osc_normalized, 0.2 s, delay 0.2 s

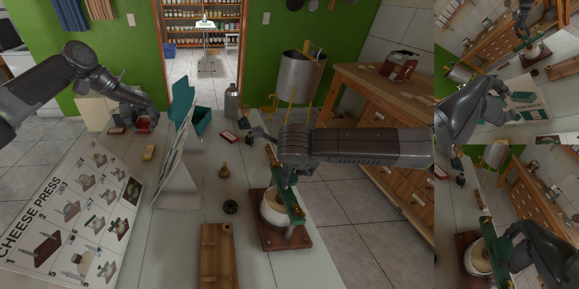R 468 -268 216, 0 1 -100, 66 -75 -1, 47, tips 14 15 124, 24 78 125, 6 77 125, -10 43 56, -22 42 51. L 601 161 338, 0 0 -100, -20 98 0, 31, tips 15 -24 124, 23 -70 125, 6 -70 125, -10 -40 66, -22 -40 59. Base. Camera 79 -9 668, 78 -8 -62, -10 -99 0

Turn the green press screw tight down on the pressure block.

[0.008, 0.004, -0.002, -0.003, -0.001, 0.154, -0.05, -0.004, -0.031, 0.000, 0.000, 0.022, 0.000, -0.001, 0.016, 0.000, 0.001, -0.009, 0.000, 0.000, 0.000, 0.000, 0.008, 0.005, -0.004, 0.000, 0.000, 0.000, 0.36, 0.000, 0.000, 0.000, 0.000, 0.000, 0.000, 0.000, 0.000, 0.000, 0.000, 0.000, 0.000, 0.000, 0.000, 0.000, 0.000, 0.000, 0.000]
